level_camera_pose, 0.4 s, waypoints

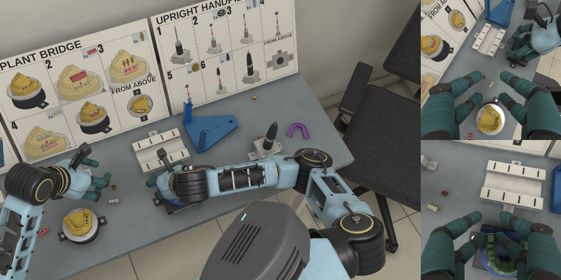R -49 1167 497, -31 85 42, 81 0 59, 24, tips 19 -20 131, 19 20 131, -19 13 133, -19 -14 133. L -200 1032 444, 38 82 43, 75 0 -66, 24, tips 19 20 131, 19 -20 131, -19 -20 131, -19 20 131. Base. Camera 2032, 5 88 47, 100 -6 0
R488792374469585542581500559024t500500500i500500500m500500500r500500500 L450758361538582543575500434024t500500500i500500500m500500500r500500500 B500500500

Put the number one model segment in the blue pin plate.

Rm500496498r500505499
